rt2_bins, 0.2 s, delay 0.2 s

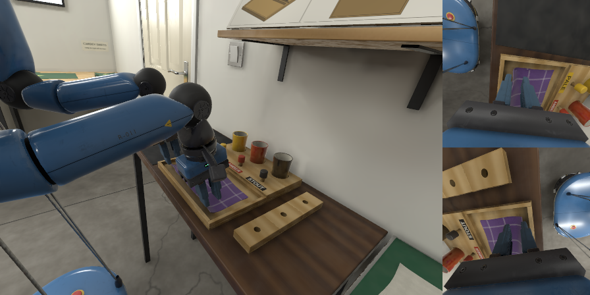R 421 -202 51, 25 0 -97, -97 0 -25, 22. L 422 11 50, 24 0 -97, 97 0 24, 22. Base. Camera 196 -521 359, 55 72 -43, 81 -58 8

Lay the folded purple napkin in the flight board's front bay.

0 125 128 153 128 124 128 92 125 128 153 128 124 128 92 128 128 128
